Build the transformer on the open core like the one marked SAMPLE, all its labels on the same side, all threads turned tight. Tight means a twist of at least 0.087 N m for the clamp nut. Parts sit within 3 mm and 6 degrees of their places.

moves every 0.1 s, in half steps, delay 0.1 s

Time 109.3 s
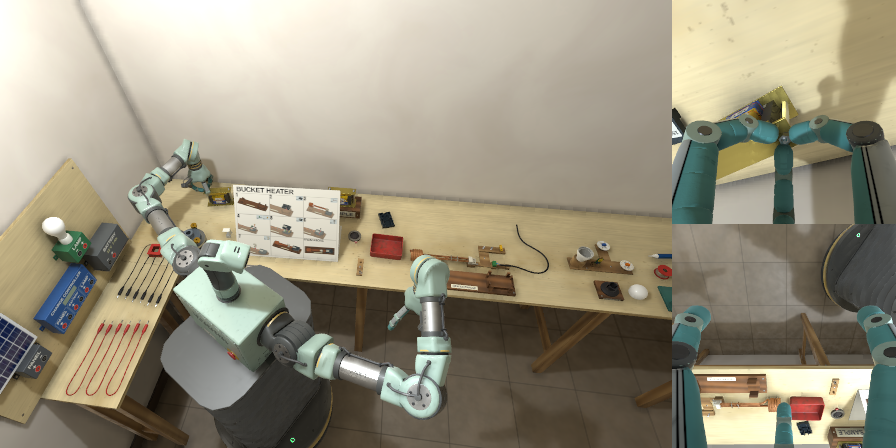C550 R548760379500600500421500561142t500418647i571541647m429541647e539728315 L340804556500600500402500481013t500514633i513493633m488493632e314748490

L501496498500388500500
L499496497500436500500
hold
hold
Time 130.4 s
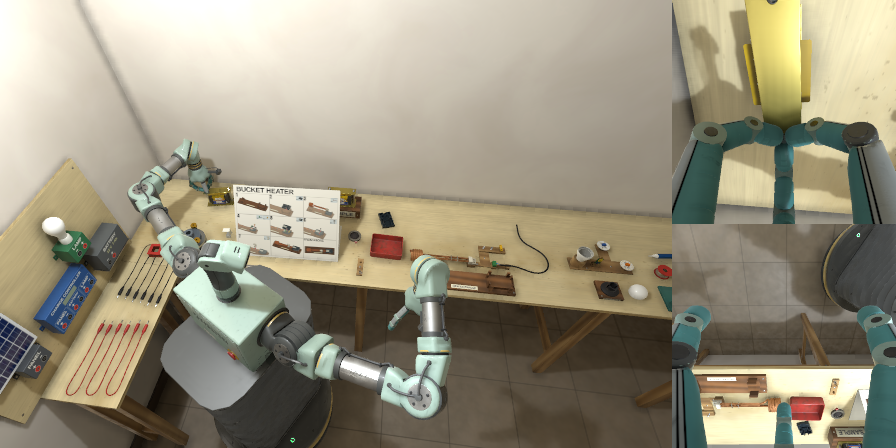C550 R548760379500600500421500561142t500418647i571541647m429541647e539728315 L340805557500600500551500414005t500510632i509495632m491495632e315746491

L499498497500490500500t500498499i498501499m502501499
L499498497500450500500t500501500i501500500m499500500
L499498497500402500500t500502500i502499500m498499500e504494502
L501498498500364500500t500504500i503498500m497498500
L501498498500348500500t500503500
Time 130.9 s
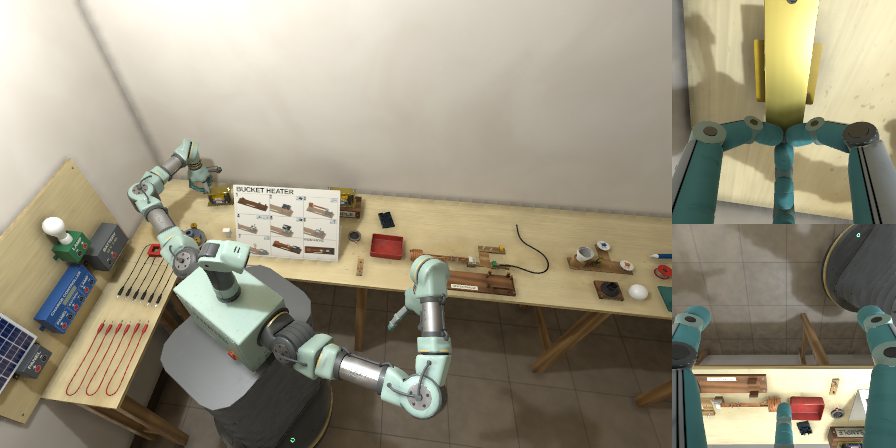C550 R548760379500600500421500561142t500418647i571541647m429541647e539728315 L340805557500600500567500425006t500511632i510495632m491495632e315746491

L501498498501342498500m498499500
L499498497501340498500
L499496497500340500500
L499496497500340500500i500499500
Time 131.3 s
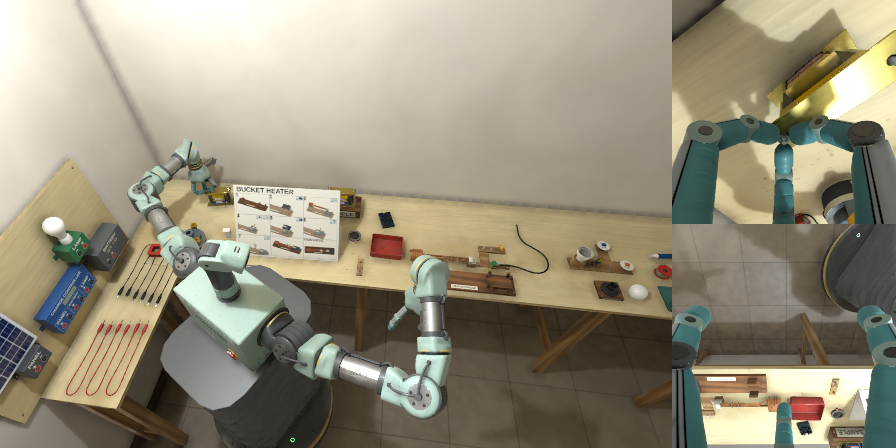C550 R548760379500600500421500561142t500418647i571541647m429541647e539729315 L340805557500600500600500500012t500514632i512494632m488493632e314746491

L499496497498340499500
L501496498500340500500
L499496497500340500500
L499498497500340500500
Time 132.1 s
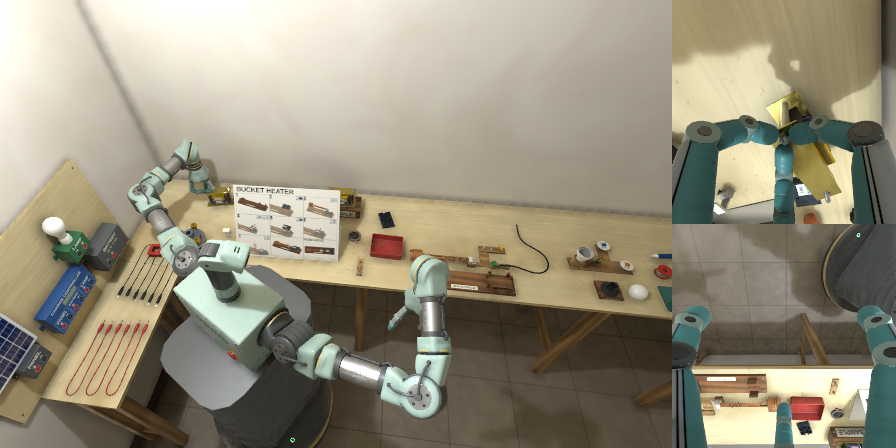C550 R548760379500600500421500561142t500418647i571541647m429541647e539729315 L340805557500600500483500599012t500514632i512493632m488493632e314747491

L499496497501340498500
L499498497498340499500
L499496497501340498500
L499498497498340499500
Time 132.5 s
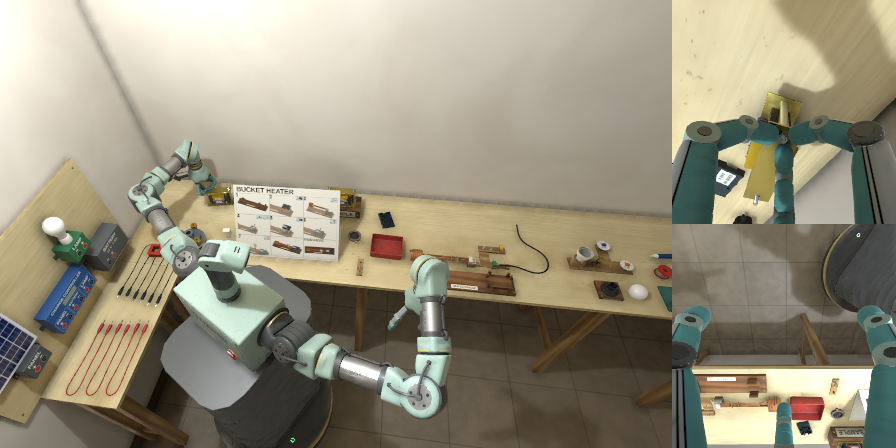C550 R548760379500600500421500561142t500418647i571541647m429541647e539729315 L340805557500600500414500550012t500514632i512493632m488493632e314747491

L501496498500340500500
L499496497498340499500
L501496498500340500500
L498498499500348500500
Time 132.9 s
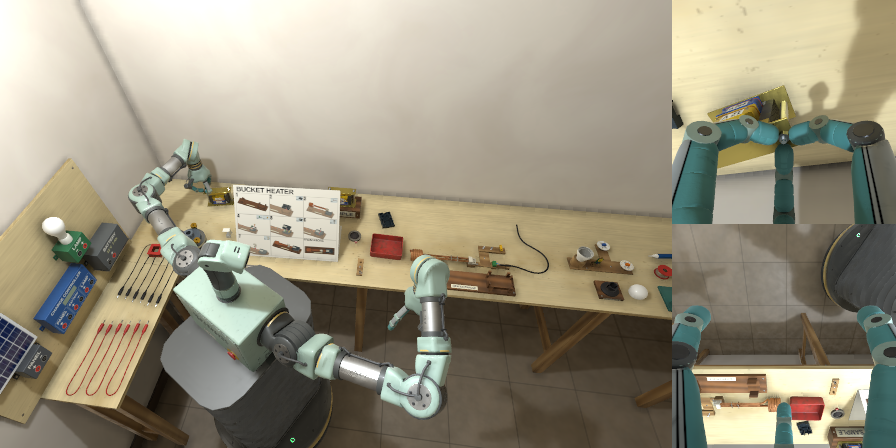C550 R548760379500600500421500561142t500418647i571541647m429541647e539729315 L340805557500600500406500466012t500514632i512493632m488493632e314748491

L498498499500388500500
L499498497
hold
hold
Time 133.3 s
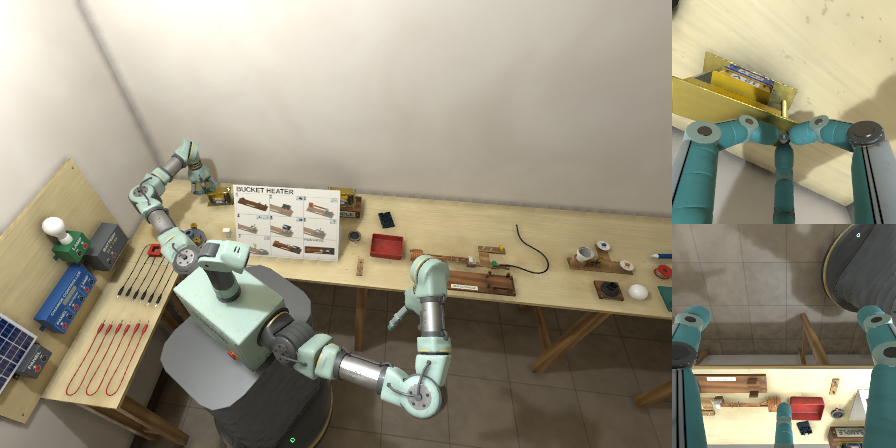C550 R548760379500600500421500561142t500418647i571541647m429541647e539729315 L339805557500600500448500414012t500514632i512493632m488493632e315748491

hold
hold
Lt500496500i496502500m504502500
hold
Lt500496500i496502500m504502500
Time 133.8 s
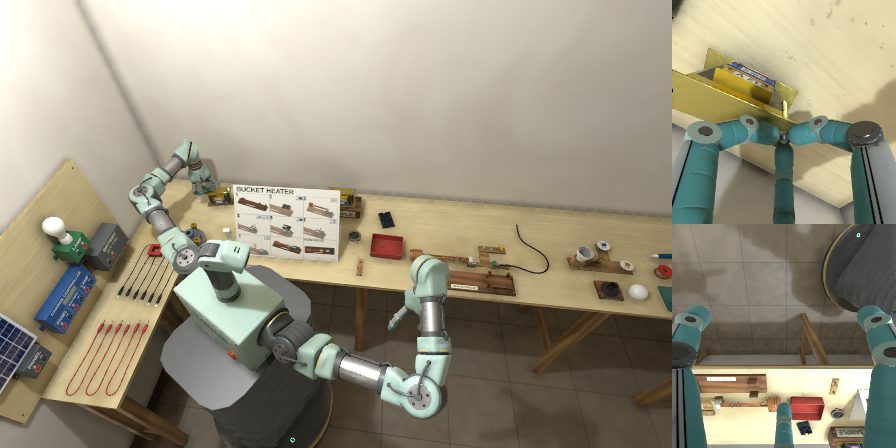C550 R548760379500600500421500561142t500418647i571541647m429541647e539729315 L340805557500600500450500413009t500512632i511493632m489494632e314749491

Lt500496500i496503500m504502500
Lt500497498i496503497m504503497
Li496503496m505503496
L501500498500524500500
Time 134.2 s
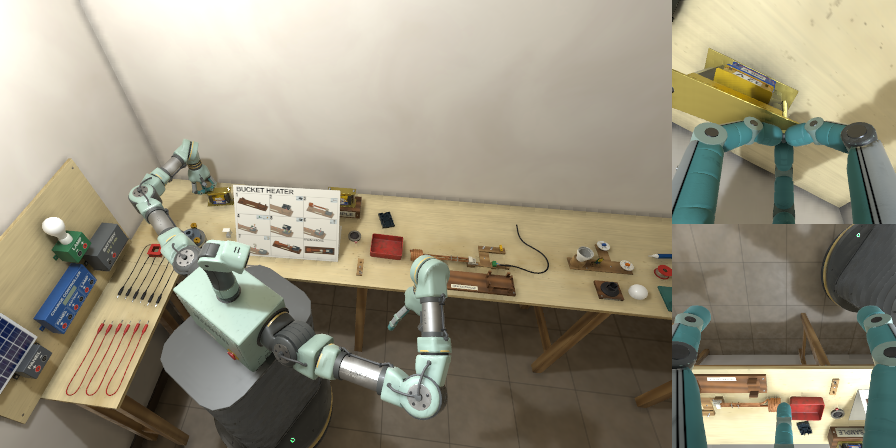C550 R548760379500600500421500561142t500418647i571541647m429541647e539729315 L340804557500600500450500413005t500510633i509495633m491495633e314748491

L501498498500566500500i495502496e504492502
L501498498500606500500t500497498m505503496
L499498497500628500500t500496498i494503496m506503496
L499498497500634500500t500496497i493503495m507504495
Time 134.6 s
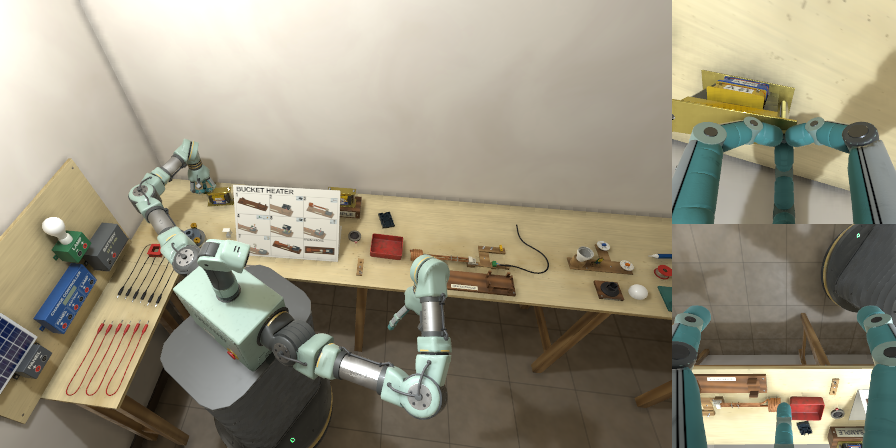C550 R548759379500600500421500561142t500418647i571541647m429541647e539728315 L340805557500600500424500435005t500510632i509495632m491495632e315748491

L499498497502632501500
L499498497502628501500t500495496i492504494m508505494
L499498497502622501500
L499498497500616500500t500494496i490505493m509505493
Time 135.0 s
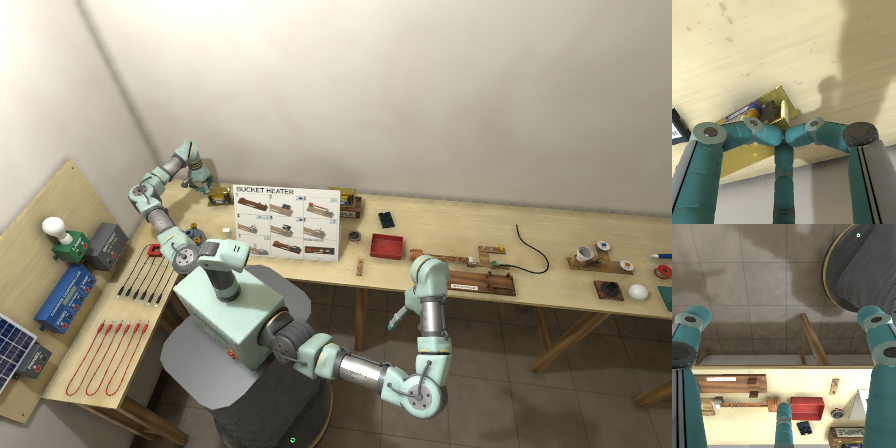C550 R548760379500600500421500561142t500418647i571541647m429541647e539728315 L340805557500600500400500501005t500510632i509495632m491495632e314748491

L499498497500612500500t500493495i490505492m510506492
L499498497500606500500
L499498497500602500500t500492494i488506491m511507490
L499498497500596500500
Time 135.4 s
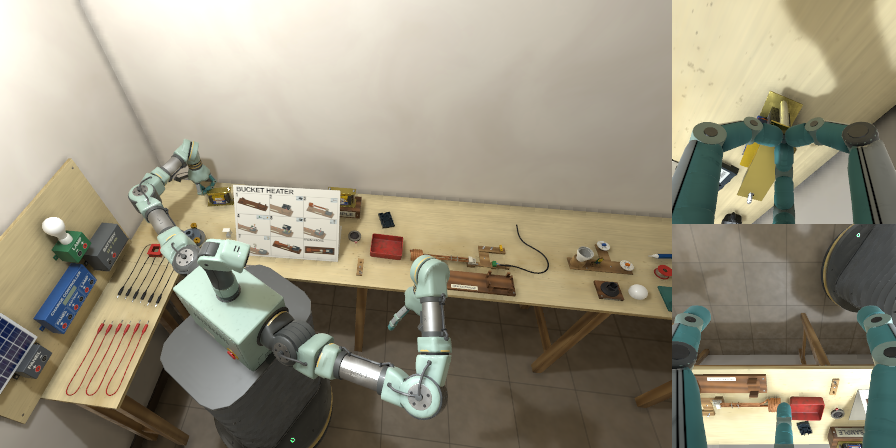C550 R548760379500600500421500561142t500418647i571541647m429541647e539728315 L340805557500600500419500558005t500510632i509495632m491495632e314748491

L499498497500592500500t500491494i487507490m513507490
Re499498502 L499498497500586500500t500491493i487507489m513508488e502492501
L499498497502580501500
L499498497502574501500t500490492i485508488m514509487
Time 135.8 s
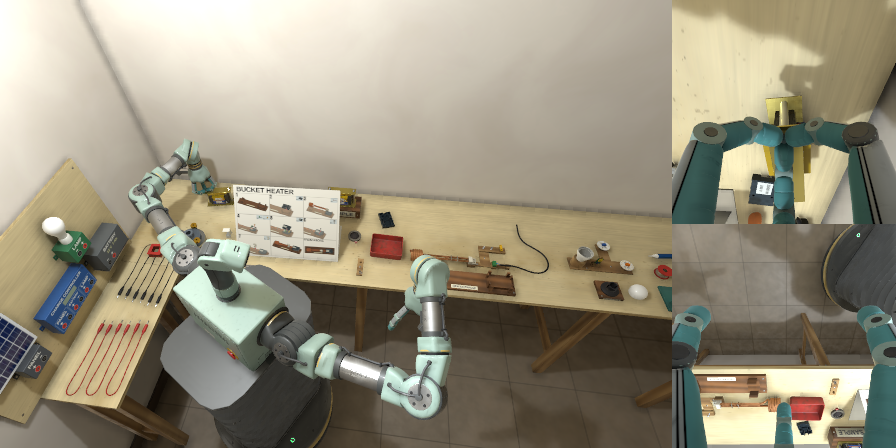C550 R548760379500600500421500561142t500418647i571541647m429541647e539728315 L340805557500600500457500590005t500510632i509495632m491495632e315747491

L499498497501570498500
L499498497500556500500t500489492i484508487m516509486
L499498497500536500500
Lt500488491i483509486m517510485
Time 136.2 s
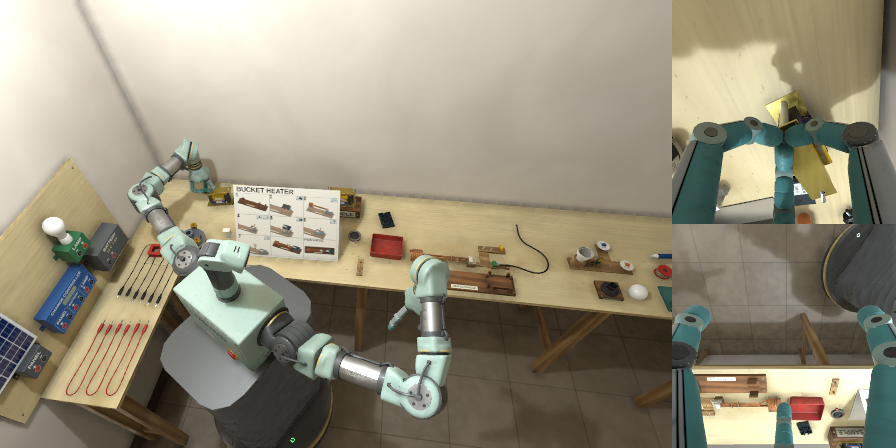C550 R548760379500600500421500561142t500418647i571541647m429541647e539728315 L340805557500600500492500600005t500510632i509495632m491495632e314747491

Lt500487490i482509485m517510484
Li482510484m518510483
hold
L499498497500504500500t500486489i481510483m519511482
L499498497500524500500i480511482m520511481
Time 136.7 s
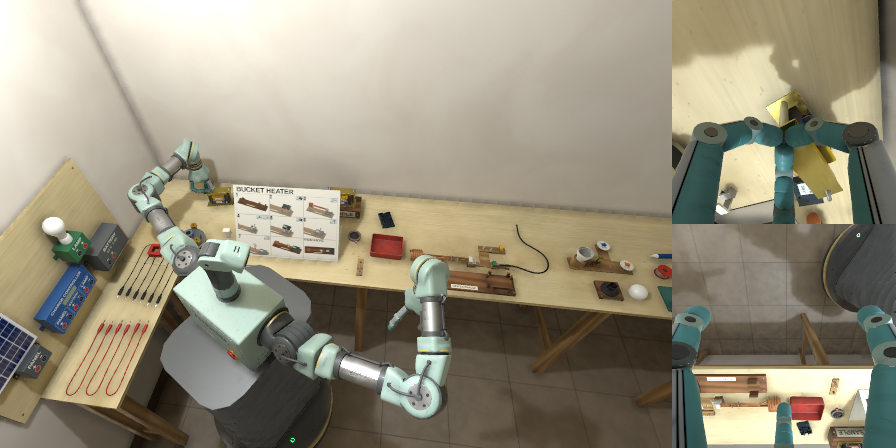C550 R548760379500600500421500561142t500418647i571541647m429541647e539728315 L340805557500600500496500600004t500510632i509495632m491495632e314747491

L499496497500542500500t500485488i480511481m520512480
L499496497500542500500
Lt500484487i479511480m521512479
Li478512479m522513478
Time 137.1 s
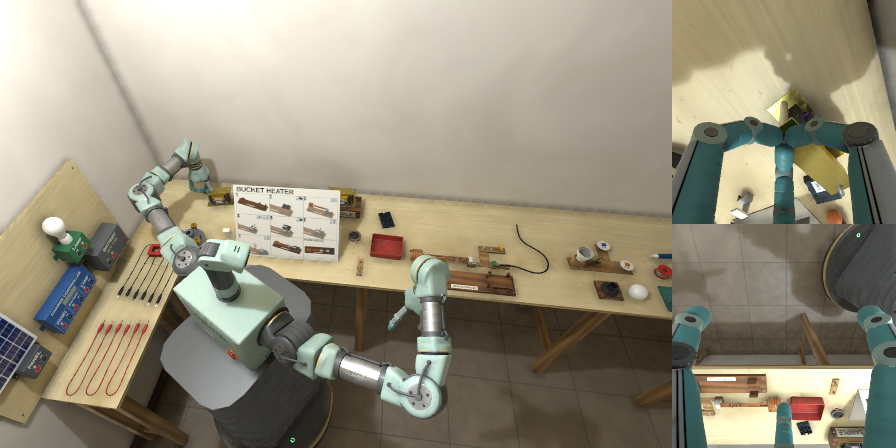C550 R548760379500600500421500561142t500418647i571541647m429541647e539728315 L340805557500600500514500599004t500510632i509495632m491495632e314747491

hold
hold
L501496498501518498500
L501496498501534498500
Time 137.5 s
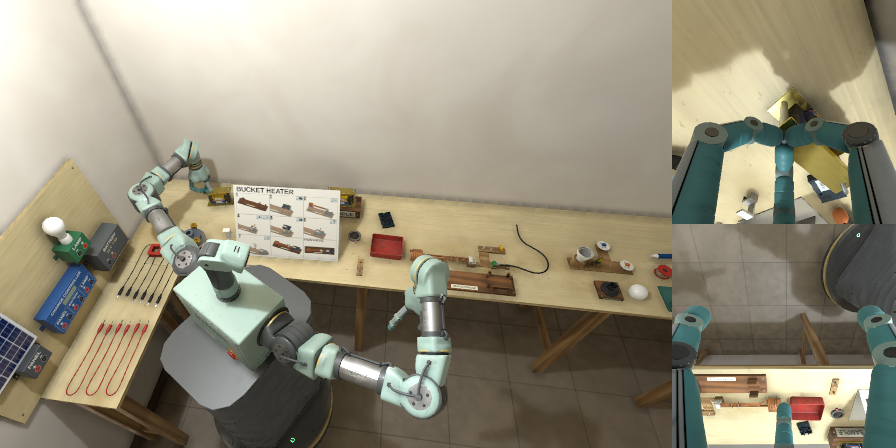C550 R548760379500600500421500561142t500418647i571541647m429541647e539728315 L340805557500600500517500599004t500510632i509495632m491495633e314747491

L501496498500534500500
hold
hold
hold
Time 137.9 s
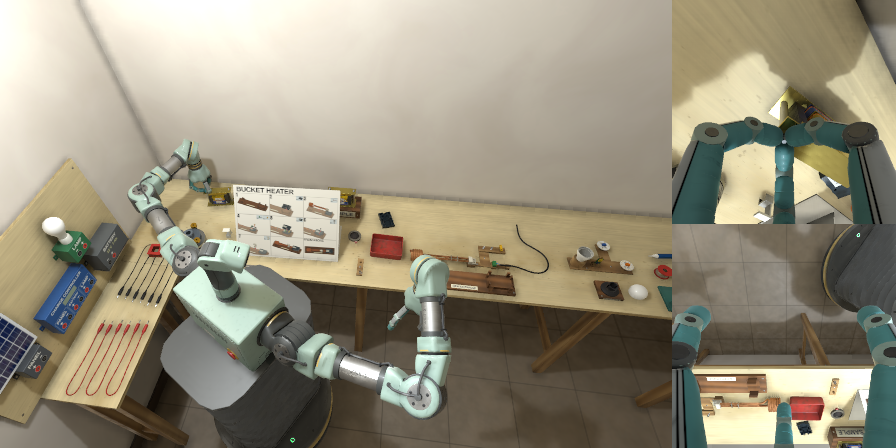C550 R548760379500600500421500561142t500418647i571541647m429541647e539728315 L340805557500600500531500595004t500510632i509495633m491495633e314747491

hold
L499496497501518498500
L499496497501534498500
L499496497501534498500
hold
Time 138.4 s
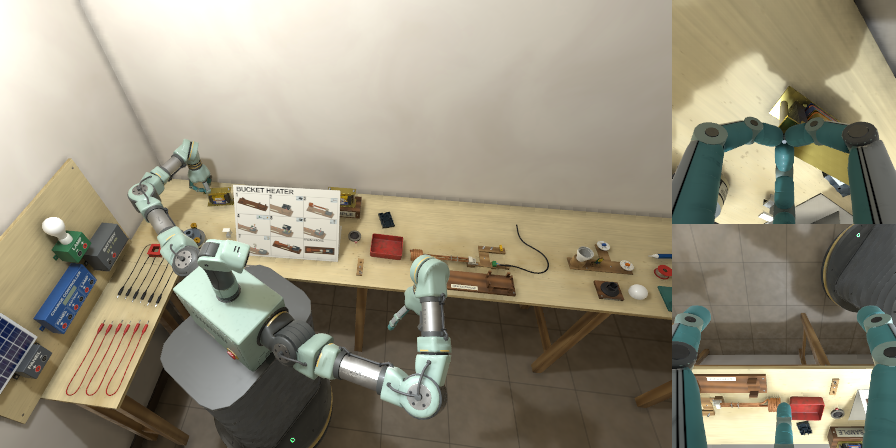C550 R548760379500600500421500561142t500418647i571541647m429541647e539728315 L340805557501600500538500593005t500510632i509495633m491495633e314747491

L501496498
hold
hold
L501496498502514501500t500483485m523512476
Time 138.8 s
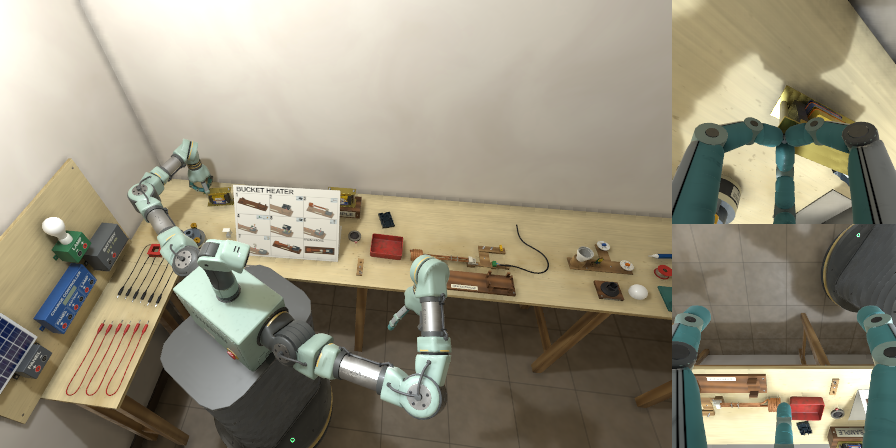C550 R548760379500600500421500561142t500418647i571541647m429541647e539728315 L340805557501600500546500589005t500511632i508494633m490496633e314747491

L501496498502524501500
L501496498502524501500
hold
hold
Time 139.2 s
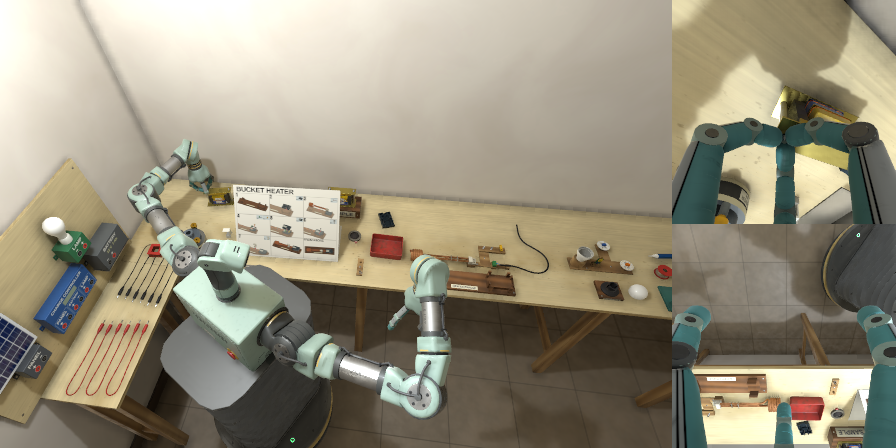C550 R548760379500600500421500561142t500418647i571541647m429541647e539728315 L340805557501600500554499584005t500511632i508494633m490496633e314747490

hold
L501498498500502500500
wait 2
Lt500491493i488508490m514506489
Lt500501500i499500500m501500500
Lt500502500i501499500m499499500
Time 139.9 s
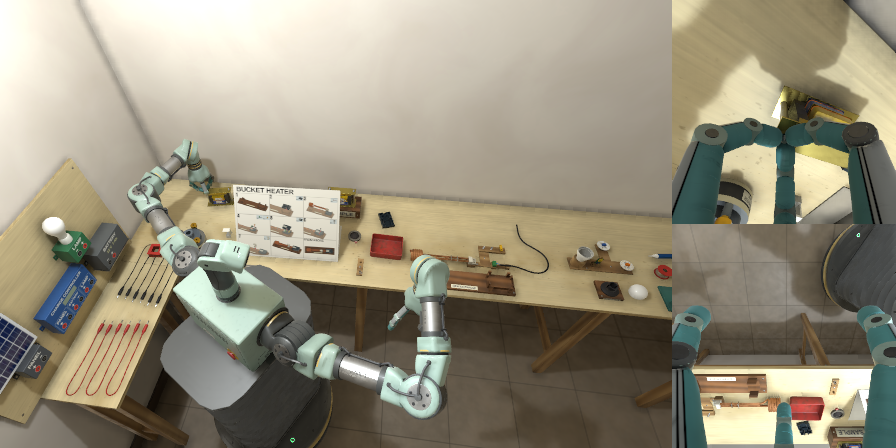C550 R548760379500600500421500561142t500418647i571541647m429541647e539728315 L340805557501600500555499583005t500511632i508494633m490496633e314747491

Lt500503500i503499500m497499500
Lt500505500i504498500m496498500
Li506498500m495497500
Lt500503500m497497500
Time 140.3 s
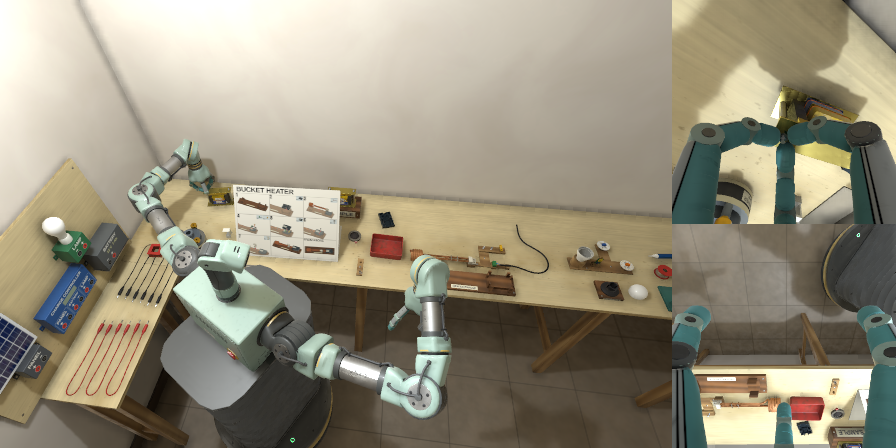C550 R548760379500600500421500561142t500418647i571541647m429541647e539728315 L340805557501600500556499583010t500514632i510493633m488495633e314747491

Li502500500m499498500
L499496497
hold
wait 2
L499478497t500506500i505497499m496497499
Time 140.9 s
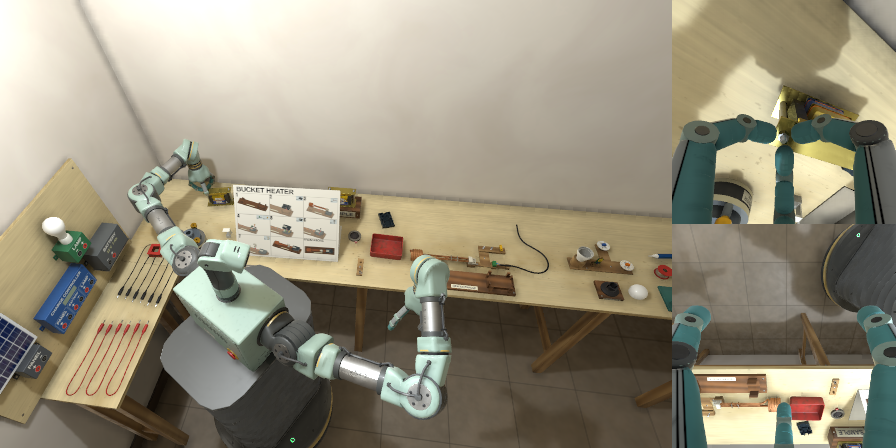C550 R548760379500600500421500561142t500418647i571541647m429541647e539728315 L340805557501600500556499583017t500516632i514492633m485492633e314747491

L499456497
L500424496m496497500
L503398493t500501500i502499500
L513372482e509456500
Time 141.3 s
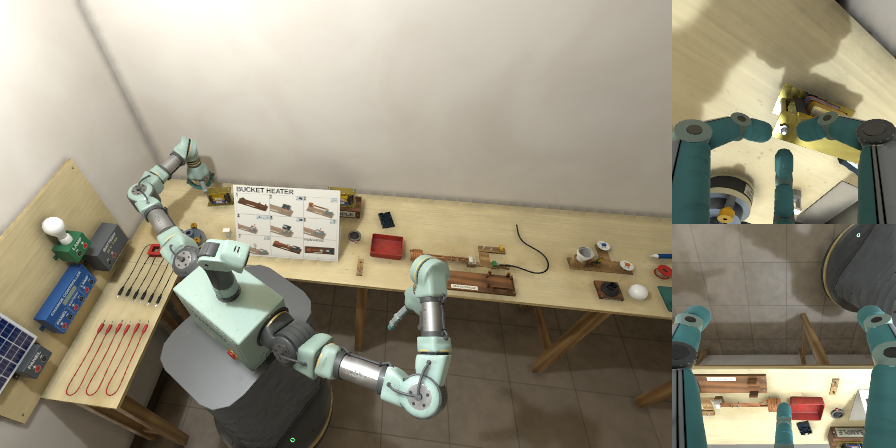C550 R548760379500600500421500561142t500418647i571541647m429541647e539728315 L340800557501600500556499583026t500522632i518489632m482490632e314746490

L523354465500502500500
L540346439
L554346417499504502500
L567356399499506502500
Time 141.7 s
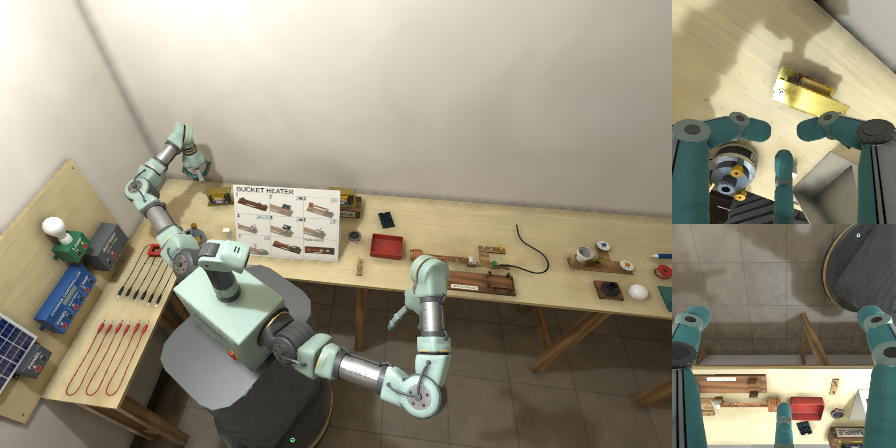C550 R548760379500600500421500561142t500418647i571541647m429541647e539728315 L343779553501600501556499583027t500522632i519489632m481489633e315739490

L579366389
L592380384498508499500
L605394381498508499500e519424491
L621414384497508501500e533426500
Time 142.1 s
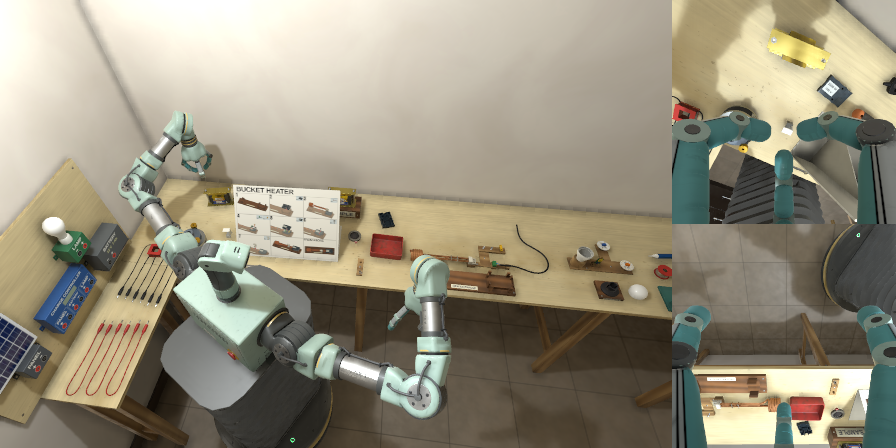C550 R548760379500600500421500561142t500418647i571541647m429541647e539728315 L354757537500600501559499581027t500522632i519489632m481489633e315731488

L636432389497508501500e549430512
L649454395497508501500e569442528
L661472403498508499500e585450540
L668490411498508499500e602462550
